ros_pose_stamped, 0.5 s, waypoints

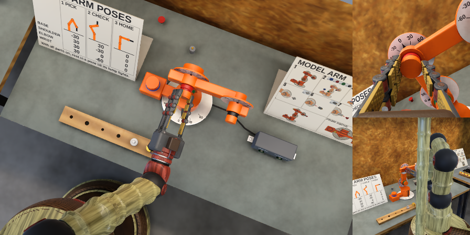R 639 -227 315, 100 4 0, 3 -85 -52, 37. Base. Camera 403 -298 1417, 16 6 -99, 36 -93 0
pose: {position: {x: 0.6394, y: -0.2272, z: 0.3148}, orientation: {x: -0.683, y: 0.179, z: -0.678, w: 0.206}}
gripper: {position: 0.0371}
base: {forward: 0.0000, left: 0.0000, turn_left: 0.000}

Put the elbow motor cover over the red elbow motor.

pose: {position: {x: 0.6502, y: -0.2265, z: 0.3148}, orientation: {x: -0.683, y: 0.179, z: -0.678, w: 0.205}}
gripper: {position: 0.0271}
